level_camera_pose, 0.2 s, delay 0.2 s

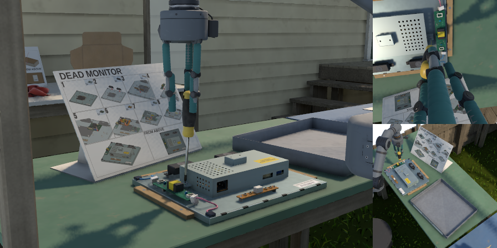R -5 155 974, 0 100 0, -28 0 -96, 37. Base. Camera 362, 0 20 98, 100 0 0
R499539493500600500472500404037 B500500500

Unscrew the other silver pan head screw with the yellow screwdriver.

R499541493500600500484500401028
